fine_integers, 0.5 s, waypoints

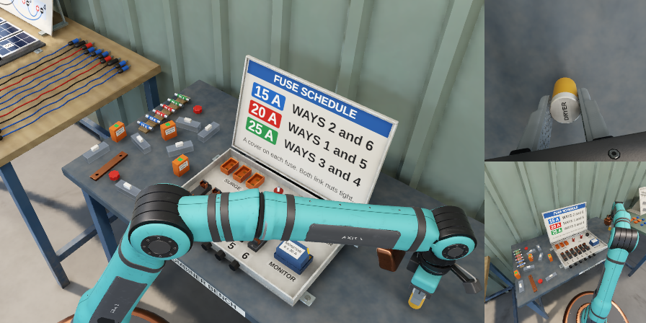R 330 -769 62, 0 0 -100, -97 26 0, 29. Camera -330 -598 1032, 67 26 -70, 35 -94 -1
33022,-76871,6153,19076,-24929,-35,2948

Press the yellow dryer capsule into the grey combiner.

44413,-60020,8751,18140,-25642,-44,25
